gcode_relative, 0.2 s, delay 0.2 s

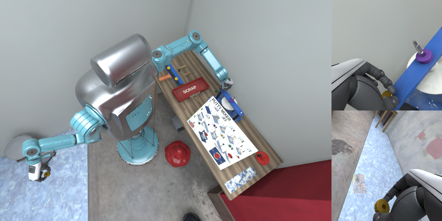R -103 -572 106, 0 1 -100, 42 -91 -1, 13, tips 17 27 124, 15 65 125, 7 45 63. L 422 612 156, -1 0 -100, -59 -81 0, 0, tips 20 -36 122, 24 -55 122, 6 -44 64. Base. Camera 430 -267 1107, -23 41 -88, 79 61 8

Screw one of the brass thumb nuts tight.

T1 G91 G1 X0.0 Y0.0 Z0.0 A0.0 B0.0 C0.0 S0.0
T1 M100 (thumb) -1.8 -0.1 0.1
T2 G91 G1 X-0.2 Y0.1 Z0.4 A-0.3 B-0.1 C-6.7 S0.0
T2 M100 (index) -0.7 -0.8 1.5
